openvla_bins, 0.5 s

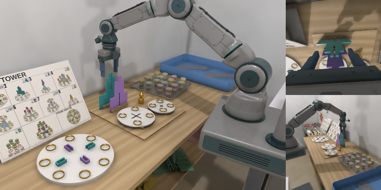R -168 -116 1236, -5 90 44, 61 -32 72, 80. Camera 630, 6 -90 -43

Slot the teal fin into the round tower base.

130 156 139 128 131 130 185
